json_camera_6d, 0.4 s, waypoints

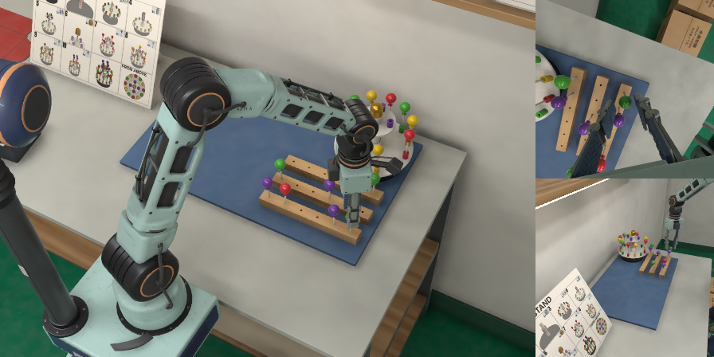R 179 70 1596, 6 62 78, 8 78 -62, 39. Base. Camera 1421, -6 -62 -78
{"arm": {"position": [0.179, 0.070, 1.596], "rotation": [0.995, -0.095, 0.004, 0.077, 0.779, -0.622], "gripper": 0.039}, "base": [0.000, 0.000, 0.000]}

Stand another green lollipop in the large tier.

{"arm": {"position": [0.179, 0.075, 1.602], "rotation": [0.995, -0.099, 0.012, 0.085, 0.781, -0.619], "gripper": 0.039}, "base": [0.000, 0.000, 0.000]}
